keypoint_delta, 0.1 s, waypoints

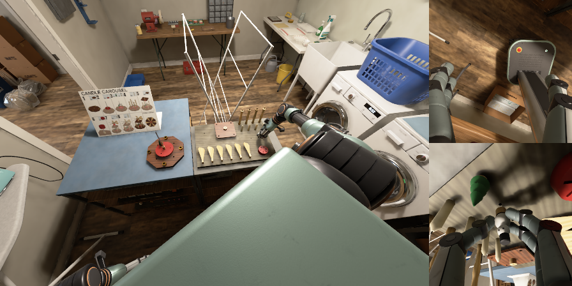R 300 731 586, -32 94 13, -37 0 -93, 14, tips 0 -15 145, 12 15 146, -12 16 147. L -310 673 -91, -4 100 -2, 81 4 59, 126, tips 0 75 145, 12 -74 147, -12 -74 147. Base. Camera 1597, 0 82 57, 100 0 0

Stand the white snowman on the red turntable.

R499499499496499489506499515t500504499i500498499m500495499 L500500500 B500500500
